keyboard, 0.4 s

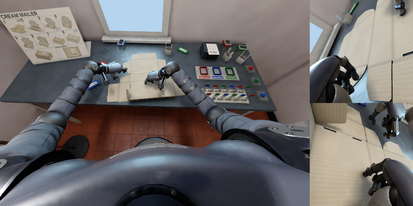R -14 611 419, -1 100 1, -91 -1 40, 68, tips 15 -11 122, 15 101 125, 6 44 75, -10 40 67, -21 39 60. L -240 607 506, 0 96 26, -80 16 -57, 27, tips 16 -18 106, 16 -76 107, 6 -43 74, -10 -40 66, -21 -39 60. Base. Camera 1385, 0 90 43, 100 0 0

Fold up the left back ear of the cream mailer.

R> x15 L> d1 f9 x1
